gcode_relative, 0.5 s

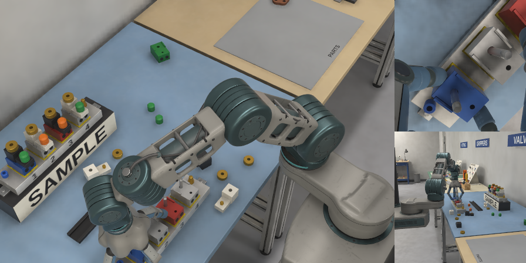R 425 352 57, 0 -19 -98, -100 3 0, 50, tips 0 -35 157, 98 0 156, 0 35 157, -97 0 156. Base. Camera -19 742 1149, 37 -52 -77, -82 -57 0

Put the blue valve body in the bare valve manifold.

G91 G1 X0.0 Y0.0 Z0.0 A0.0 B0.0 C0.0 S60.3
M100 (thumb) 0.0 -15.1 3.2
M100 (middle) 0.0 21.0 6.1
